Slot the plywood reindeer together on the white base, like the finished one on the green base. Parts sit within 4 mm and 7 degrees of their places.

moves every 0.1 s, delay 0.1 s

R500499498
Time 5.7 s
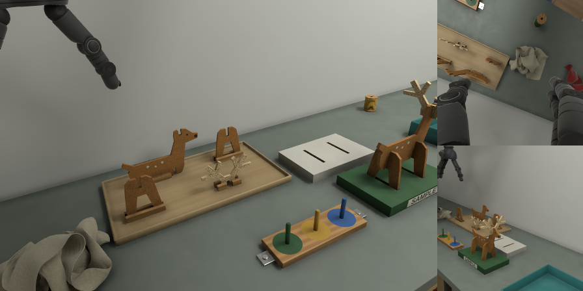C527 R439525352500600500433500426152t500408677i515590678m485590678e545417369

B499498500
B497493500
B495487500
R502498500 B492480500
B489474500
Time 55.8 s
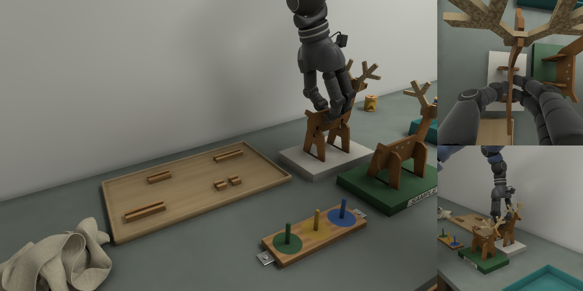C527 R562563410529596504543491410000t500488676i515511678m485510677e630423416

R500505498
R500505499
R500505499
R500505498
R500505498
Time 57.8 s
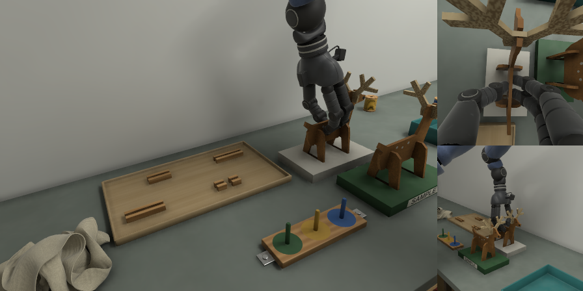C527 R562570410529596504543491410000t500488676i515510678m485510677e629430420

Rt500504499i500497499m500497499
R500500499t500499500i500501500m500501500
Rt500498500i500502500m500502500
Rt500497500i500503500m500503500
Rt500500499i500499500m500499500
R500495498t500495500i500505500m500505500
R500489498t500490500i500511500m500510500
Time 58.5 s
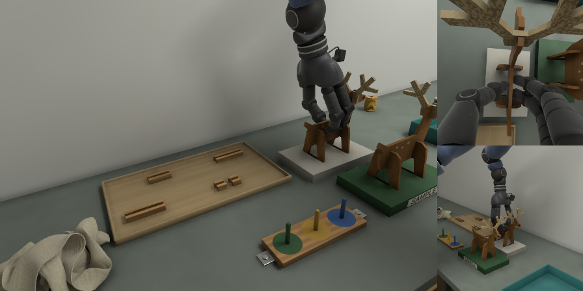C527 R562571411529596504543491410006t500485676i515514678m485513677e629430420

R500482498m500511500
R500476498t500494500
R499469498
R497463498t500496500i500504500m500504500e506482488
R494457496t500488500i500512500m500512500e504478484
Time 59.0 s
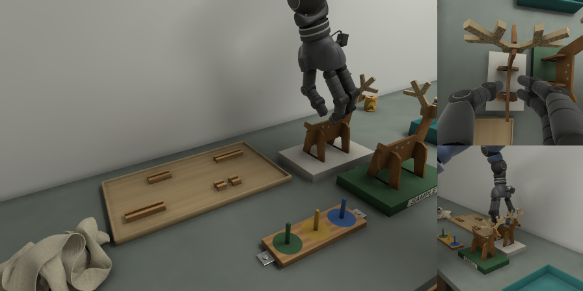C527 R562560410529596505544491410027t500475676i515524678m485524678e633425417

R493453495t500480500i500519500m500520500e503478483
R492455495t500475500i500525500m500525500e502480484
R492460495t500474500i500527500m500527500e498480483
R492466496t500474500i500527500m500527500e494473476
R493470496t500475500i500524499m500527500e494474475
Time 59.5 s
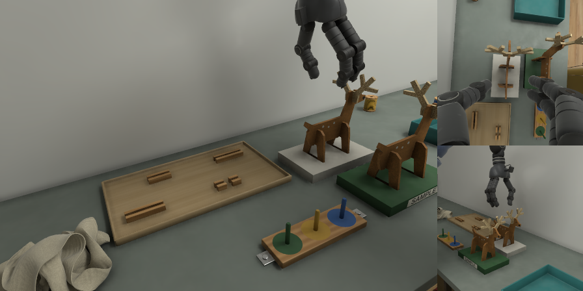C527 R558537408528596505544491410081t500447677i515551679m485551678e635412407

R495475495t500474500i500522500m500522501e496483483
R497480497t500478500i500518501m500517501
R498487499t500489501
R498492498t500494499i500509499m500509499
hold
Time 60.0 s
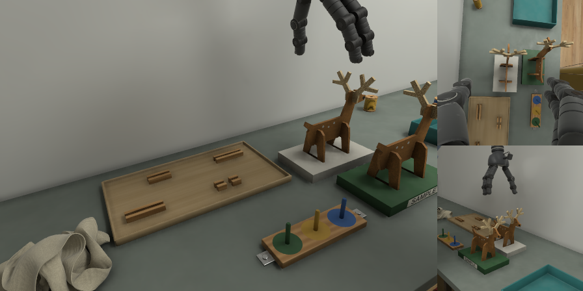C527 R556525407529596504543491410152t500410677i515585679m485585679e634403398

R499497498i500504499
R500498498
hold
hold
hold
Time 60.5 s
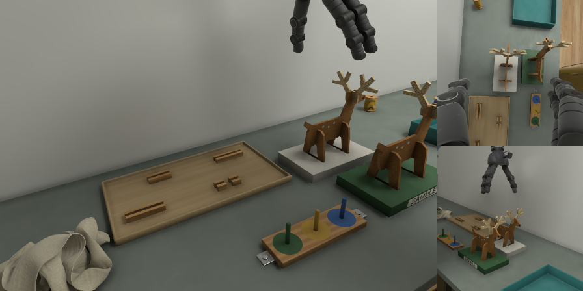C527 R556524407529596504543491410152t500408676i515591678m485591678e634402398

hold
hold
hold
hold
hold
